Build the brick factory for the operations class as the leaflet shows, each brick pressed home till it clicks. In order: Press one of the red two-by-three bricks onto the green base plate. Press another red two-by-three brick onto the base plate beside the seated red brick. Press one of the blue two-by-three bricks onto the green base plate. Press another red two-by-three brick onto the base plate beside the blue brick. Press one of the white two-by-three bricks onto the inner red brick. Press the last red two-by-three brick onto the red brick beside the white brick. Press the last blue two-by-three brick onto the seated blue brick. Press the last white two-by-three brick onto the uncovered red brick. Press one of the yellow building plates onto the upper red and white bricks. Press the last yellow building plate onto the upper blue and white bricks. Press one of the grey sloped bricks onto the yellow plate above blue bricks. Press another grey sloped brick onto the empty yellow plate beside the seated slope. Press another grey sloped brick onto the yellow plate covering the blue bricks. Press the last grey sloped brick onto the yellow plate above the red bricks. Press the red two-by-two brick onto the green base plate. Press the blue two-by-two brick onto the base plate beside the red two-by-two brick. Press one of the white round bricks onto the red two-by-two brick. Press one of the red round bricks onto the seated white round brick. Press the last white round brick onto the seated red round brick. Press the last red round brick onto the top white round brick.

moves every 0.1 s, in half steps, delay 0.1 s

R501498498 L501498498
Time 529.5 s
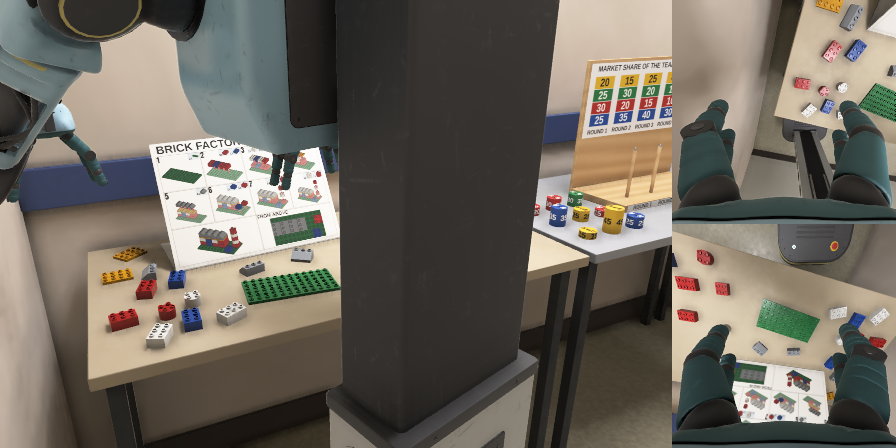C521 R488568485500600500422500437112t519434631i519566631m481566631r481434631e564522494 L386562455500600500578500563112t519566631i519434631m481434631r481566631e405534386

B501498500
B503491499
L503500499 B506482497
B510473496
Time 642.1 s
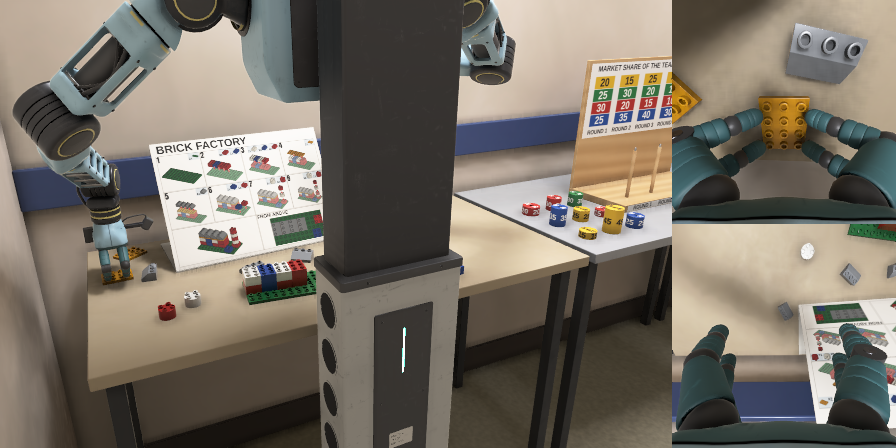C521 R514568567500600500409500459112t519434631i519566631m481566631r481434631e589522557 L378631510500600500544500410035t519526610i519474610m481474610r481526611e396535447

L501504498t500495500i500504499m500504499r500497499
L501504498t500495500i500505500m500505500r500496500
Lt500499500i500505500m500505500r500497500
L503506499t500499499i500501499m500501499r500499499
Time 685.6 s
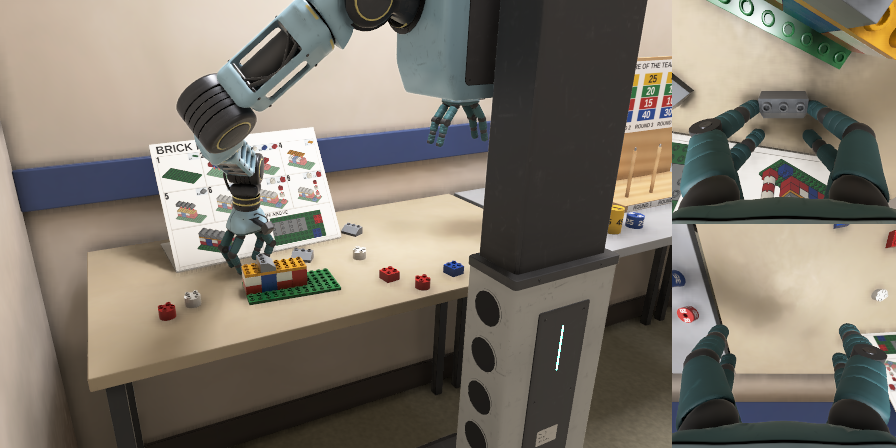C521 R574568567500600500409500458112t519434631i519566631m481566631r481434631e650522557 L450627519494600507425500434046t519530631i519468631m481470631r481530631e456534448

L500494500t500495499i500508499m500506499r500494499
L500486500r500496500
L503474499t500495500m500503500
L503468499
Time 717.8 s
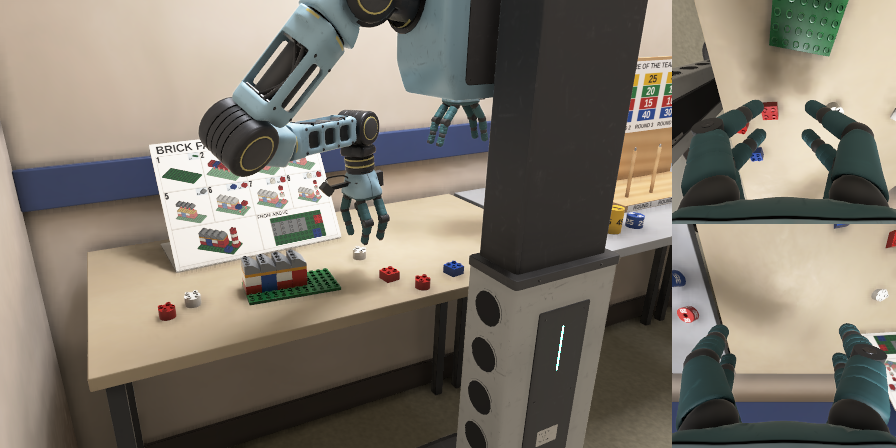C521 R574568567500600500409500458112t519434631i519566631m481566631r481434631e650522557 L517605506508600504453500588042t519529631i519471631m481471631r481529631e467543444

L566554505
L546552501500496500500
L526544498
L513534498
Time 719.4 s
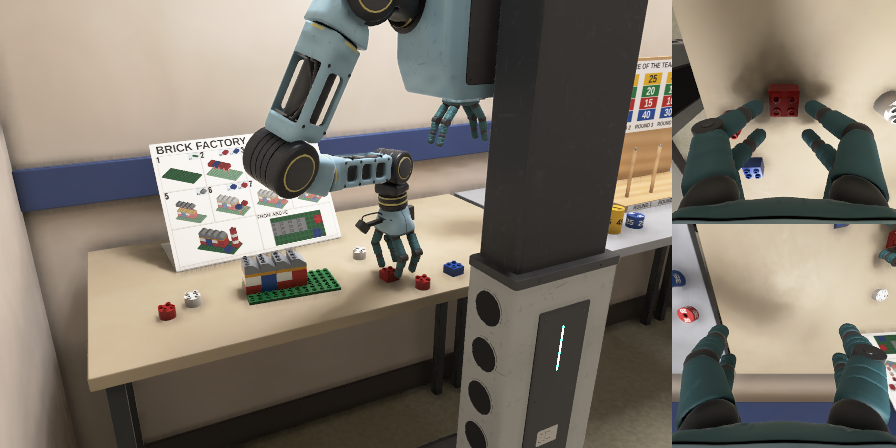C521 R574568567500600500409500458112t519434631i519566631m481566631r481434631e650522557 L532624507508600505449500586042t519529631i519471631m481471631r481529631e479552447

hold
hold
hold
Lt500495500i500505500m500505500r500495500
hold
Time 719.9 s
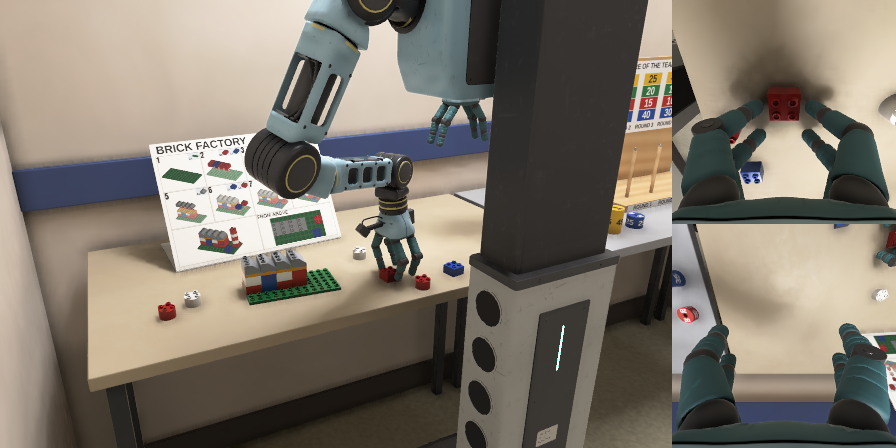C521 R574568567500600500409500458112t519434631i519566631m481566631r481434631e650522557 L532626507508600505449500586042t519529631i519471631m481471631r481529631e480553447

Lt500495500i500505500m500505500r500495500
Lt500495500i500505500m500505500r500495500
Lt500497499i500504499m500505499r500495499
Lt500495498i500508498m500508498r500492498
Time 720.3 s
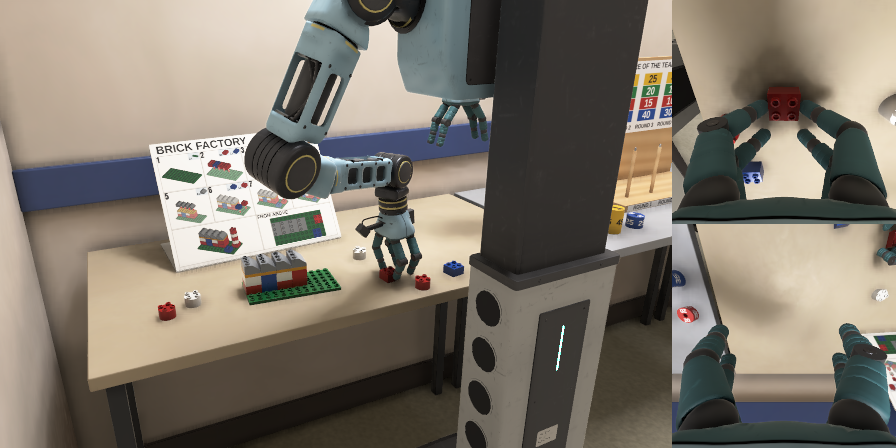C521 R574568567500600500409500458112t519434631i519566631m481566631r481434631e650522557 L532626507508600505449500586030t519522631i519477631m481478631r481522631e480553447

hold
L501494498t500495499
L501486498
L501476498
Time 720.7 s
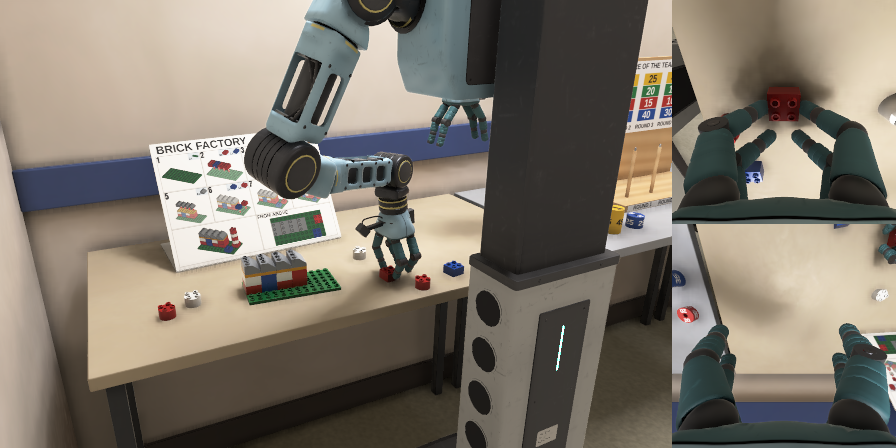C521 R574568567500600500409500458112t519434631i519566631m481566631r481434631e650522557 L532625507508600505449500586028t519521631i519478631m481484629r481516629e480553447

L500470500
L500464500
L500470500
L501482498
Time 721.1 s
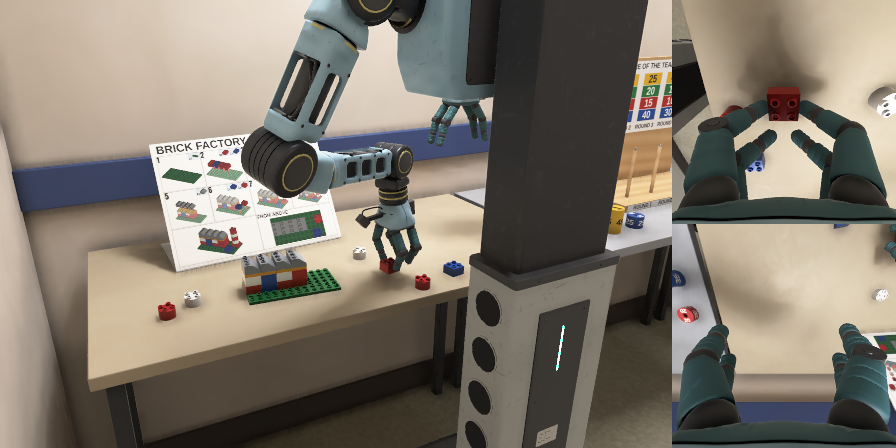C521 R574568567500600500409500458112t519434631i519566631m481566631r481434631e650522557 L532620507508600505449500586028t519521631i519478631m481484629r481516629e479552447

L499494497
hold
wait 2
L491492497
L477482494500502500500
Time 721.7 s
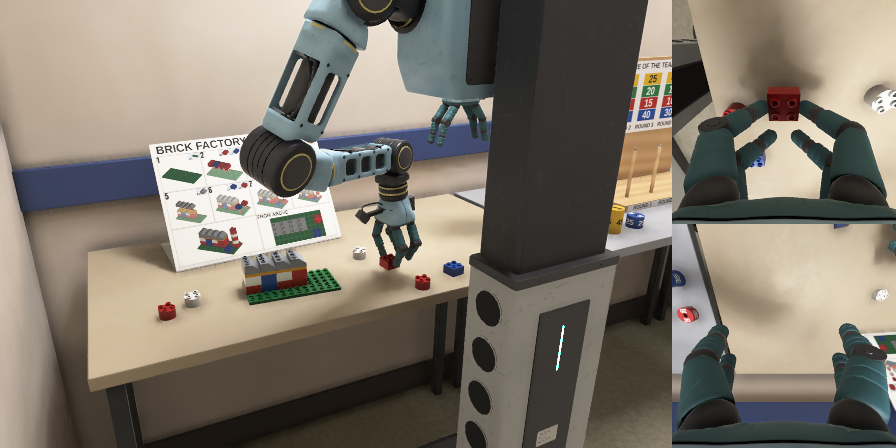C521 R574568567500600500409500458112t519434631i519566631m481566631r481434631e650522557 L532619507508600505449500586028t519521631i519478631m481484629r481516629e478552447

L458472494500504500500
L441466493500508500500
L426466494500512500500
L413468494498518499500
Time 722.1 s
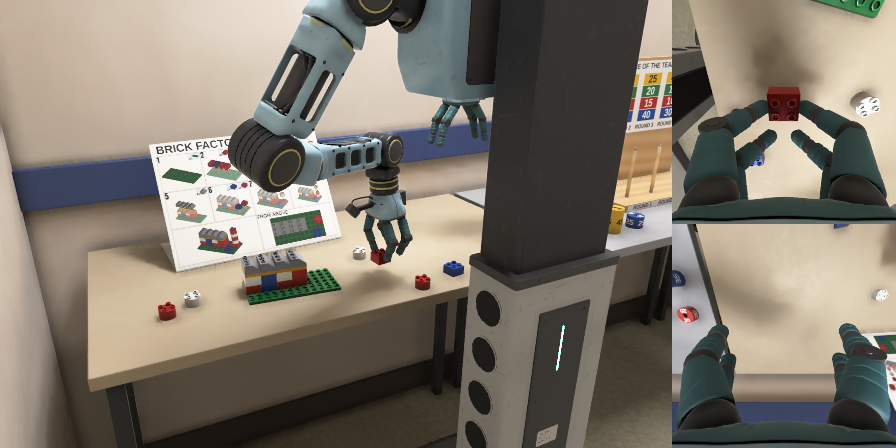C521 R575568567500600500409500458112t519434631i519566631m481566631r481434631e650522557 L526614506508600505451500587028t519521631i519478631m481484629r481516629e473548446

L405484500498522499500
L401500505498524499500
L411518508498520499500
L423526510500514500500
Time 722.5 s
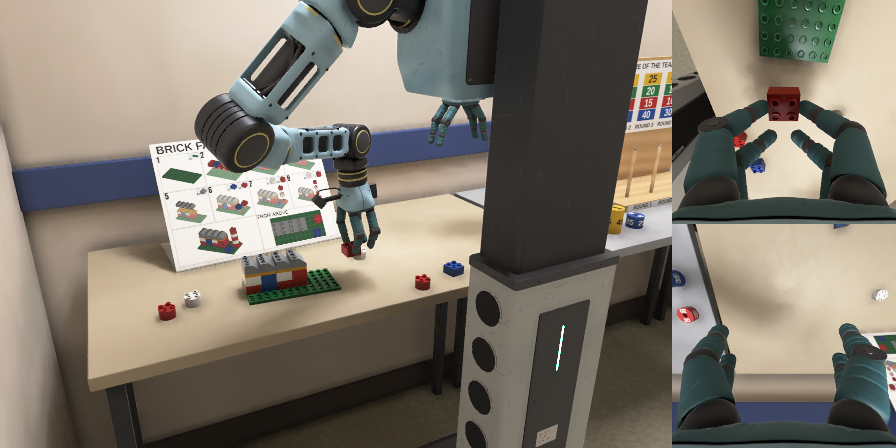C521 R574568567500600500409500458112t519434631i519566631m481566631r481434631e650522557 L507612506509600502464501593028t519521631i519478631m481484629r481516629e460537443

L446536505
L465540503500504500500e503504497
L483540501
L494534498
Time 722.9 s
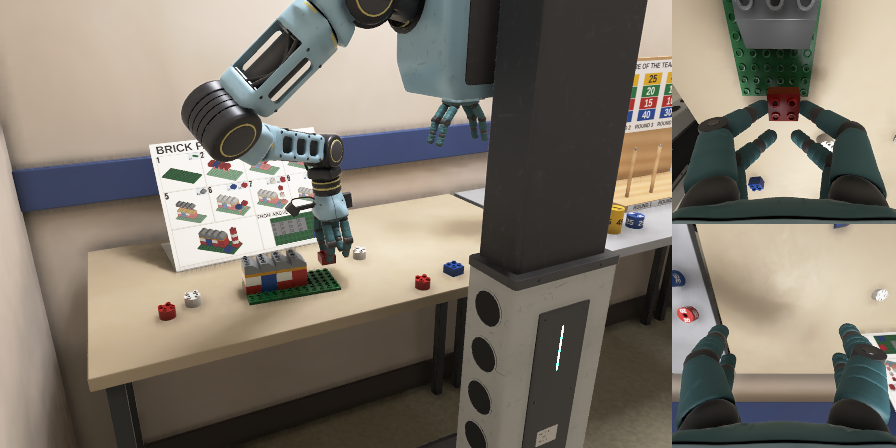C521 R574568567500600500409500458112t519434631i519566631m481566631r481434631e650522557 L498617508510599502468501595028t519521631i519478631m481484629r481516629e459536443

L499522497
hold
hold
hold
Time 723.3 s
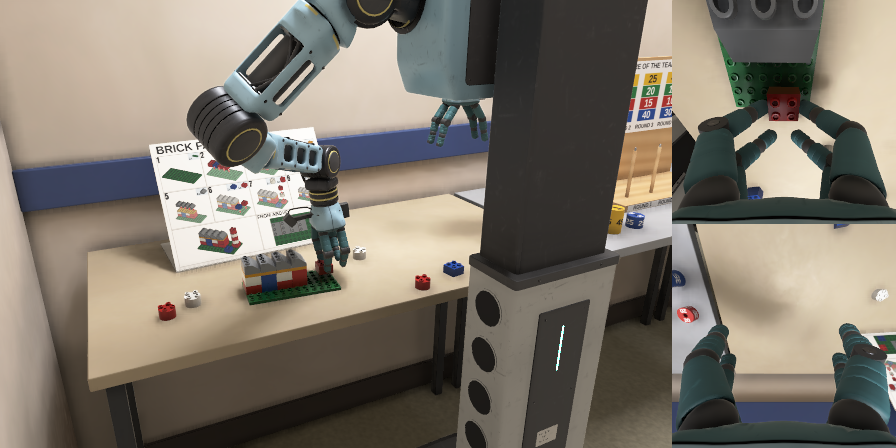C521 R574568567500600500409500458112t519434631i519566631m481566631r481434631e650522557 L497622508510599501469502595028t519521631i519478631m481484629r481516629e461538443

L502500501t500494499i500511497m500504499r500496499
L504502501t500487496i500521492m500514494r500486494
L504504501t500479492i500532485m500524488r500476488
L503506499t500478490i500534482m500523487r500477487
L501506498t500476490i500536482m500518490r500482490
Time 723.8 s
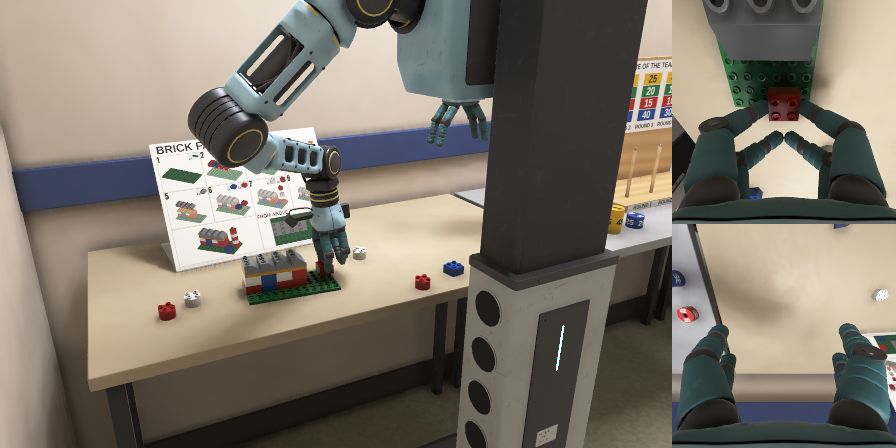C521 R574568567500600500409500458112t519434631i519566631m481566631r481434631e650522557 L498622508510600502469502595025t519520630i519479631m481495625r481506625e461538444

L501506498
L501506498
L503506499
L503508499
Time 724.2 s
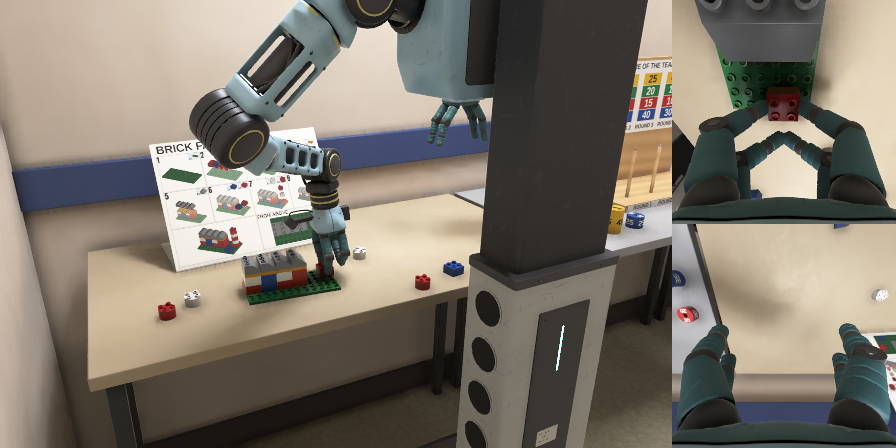C521 R574568567500600500409500458112t519434631i519566631m481566631r481434631e650522557 L498623508510600502469502595025t519520630i519479631m481495626r481505626e461539444

L501510498
L501512498
L501516498
L501520498
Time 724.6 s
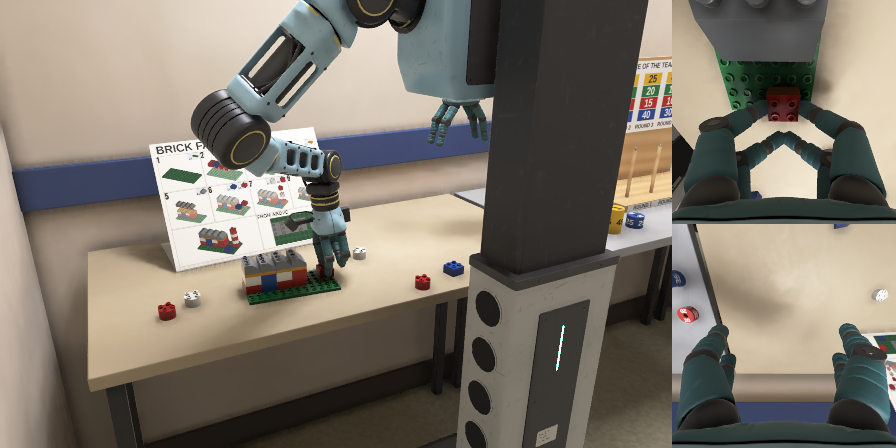C521 R575568567500600500409500458112t519434631i519566631m481566631r481434631e650522557 L498624508510600502469501595025t519520630i519479631m481495626r481505626e462539444

L501520498
L501520496
hold
hold
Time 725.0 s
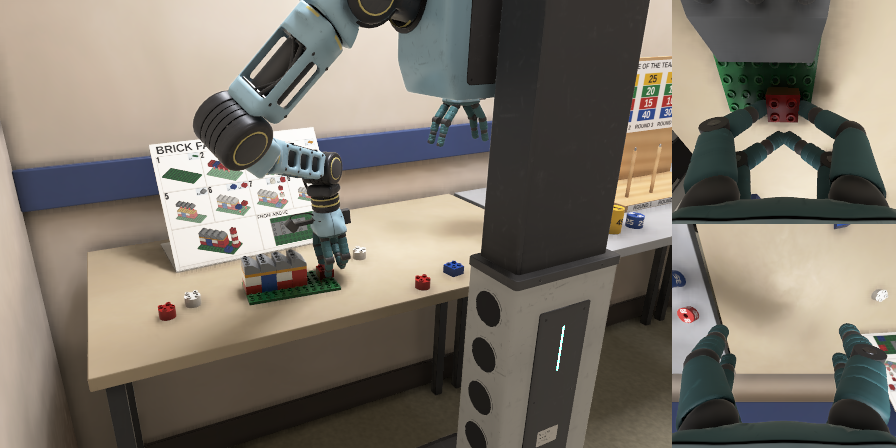C521 R575568567500600500409500458112t519434631i519566631m481566631r481434631e650522557 L498625508509600502468501595025t519519630i519478631m481495626r481505626e462540444

L501518496501500498500
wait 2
L501508496t500482493i500528488m500514492r500487492
L501500496t500494498i500510497m500505498r500495498
L501498496t500501500i500499500m500499500r500501500
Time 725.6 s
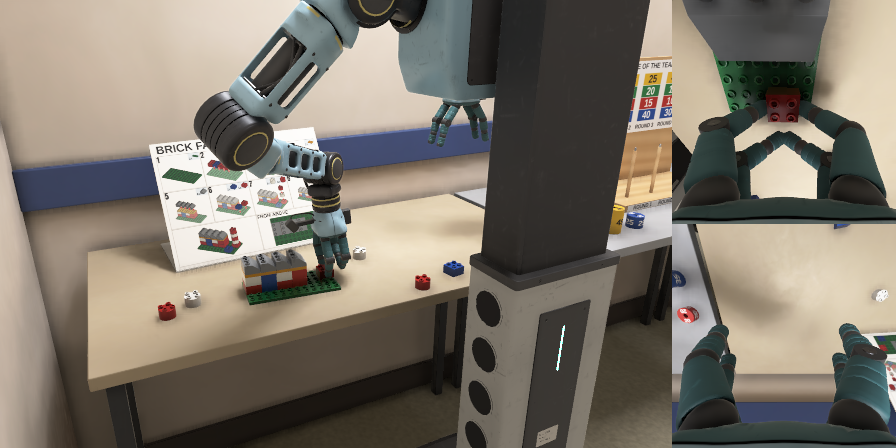C521 R575568567500600500409500458112t519434631i519566631m481566631r481434631e650523557 L498625508508600501468501595025t519519630i519478631m481495626r481505626e462540445

L501496496t500503500i500497500m500497500r500503500
L501494496t500505500i500495500m500495500r500505500
L501490498t500509501i500492500m500485503r500515503
L501480498t500508501i500495500m500483504r500517504
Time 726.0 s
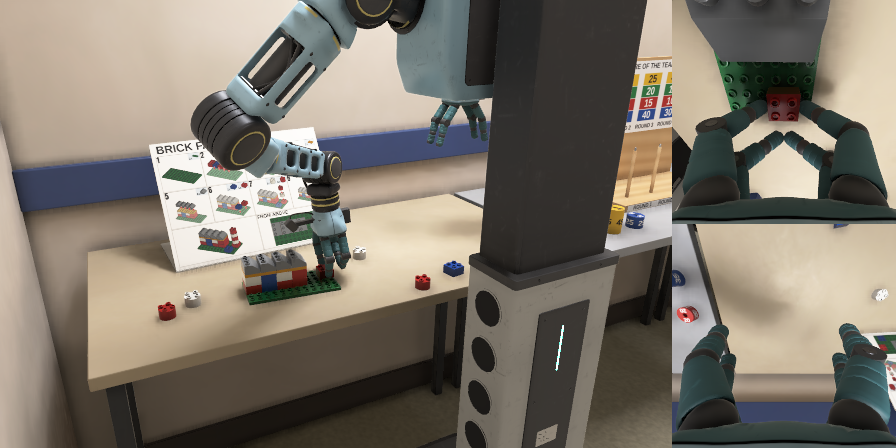C521 R574568567500600500409500458112t519434631i519566631m481566631r481434631e650523557 L498625508509600502468501595032t519523630i519475631m481492626r481509626e462539444

L501468498t500503501i500498501m500485504r500515504
L507452498500492500500m500490502r500510502
L513440498500482500500i500501500m500494501
L534432499500464500500
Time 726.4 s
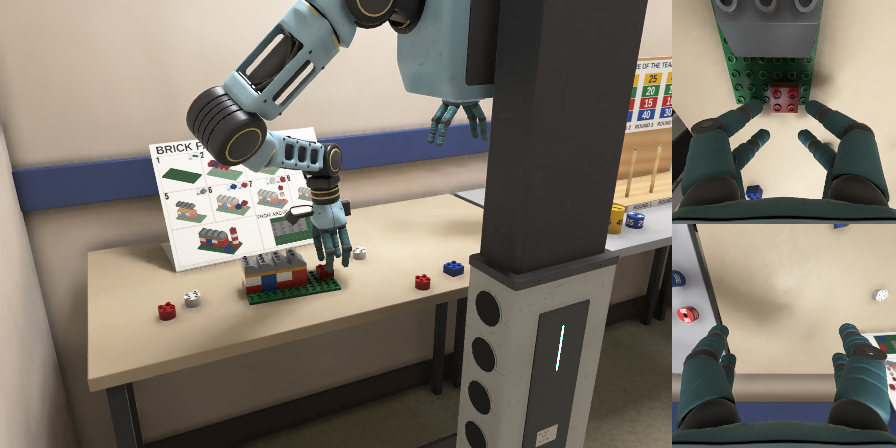C521 R574568567500600500409500458112t519434631i519566631m481566631r481434631e650522557 L498619508509600502467501595043t519529631i519470631m481475631r481525630e460537443

L552434501499448502500
L567444501499430502500r500501500
L573458503499416502500m500499500
L571470503497406501500e565556496
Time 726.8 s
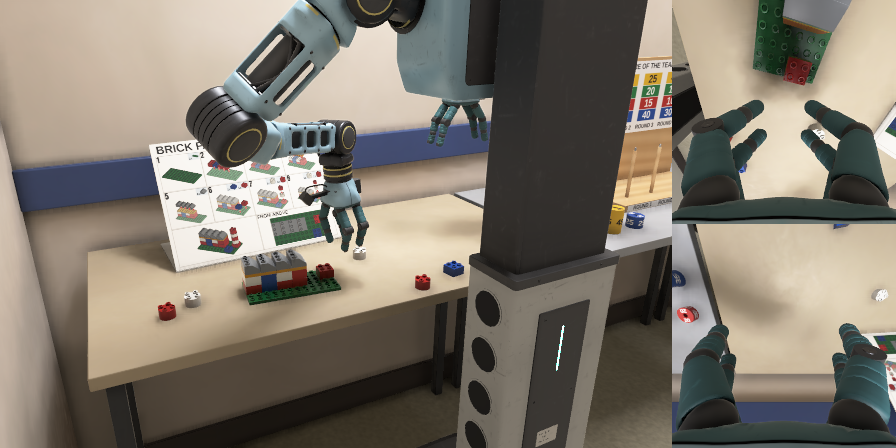C521 R574568567500600500409500458112t519434631i519566631m481566631r481434631e650522557 L506608508507600504442501581041t519529631i519471631m481472631r481528631e462539442

L565478503497400501500
L558484503497398501500
L556488502497398501500
L552492503497398501500
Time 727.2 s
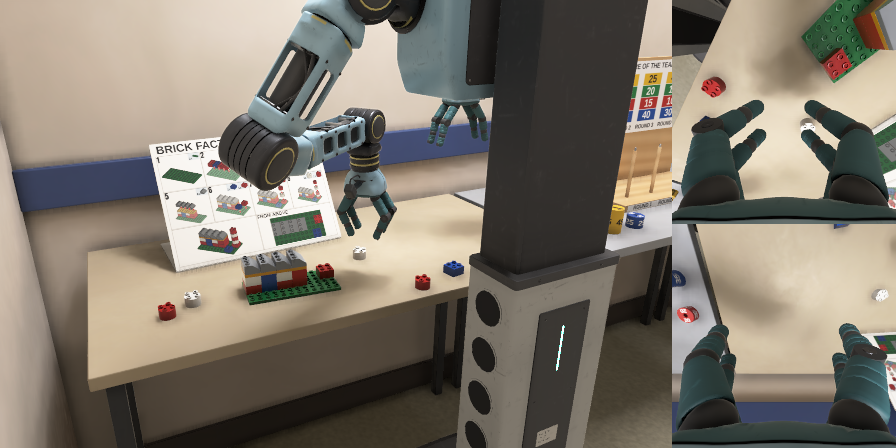C521 R574568567500600500409500458112t519434631i519566631m481566631r481434631e650522557 L517603509503600506406501534041t519529631i519471631m481471631r481528631e474548441

L550494502497398501500
L548496501498400499500e596534490
L548498501498400499500
L549500500498400499500
